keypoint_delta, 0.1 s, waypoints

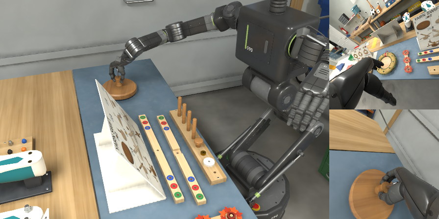R -233 779 1364, 0 100 0, -85 0 53, 21, tips 15 29 124, 24 64 125, 6 66 126, -10 43 56, -22 42 51. L 361 468 651, 0 100 0, 70 0 71, 96, tips 15 12 123, 21 -106 124, 4 -106 125, -13 -107 122, -28 -104 102. Base. Camera 852, 0 58 82, 100 0 0

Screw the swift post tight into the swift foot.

R501500501484500504514500495t501505499i500498500m500497499r500500500l500500500 L501500500499500500499500501 B500500500
